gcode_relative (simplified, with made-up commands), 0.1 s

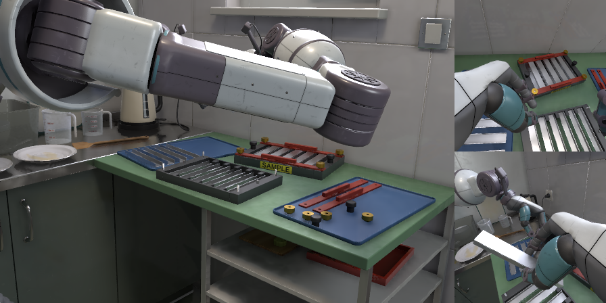R 648 55 275, -47 50 -73, 65 75 9, 24, tips 21 36 152, 30 80 154, 6 81 154. L 721 186 216, -19 -60 -77, -95 -9 30, 7, tips 21 -45 153, 30 -72 154, 6 -71 154. Base. Camera -315 -945 477, 69 67 -27, 71 -71 2

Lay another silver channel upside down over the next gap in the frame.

T1 G91 G1 X-0.2 Y4.4 Z-8.3 A-1.1 B-3.1 C3.3 S9.5
T2 G91 G1 X2.1 Y7.5 Z-9.5 A2.8 B-0.8 C-1.1 S6.6
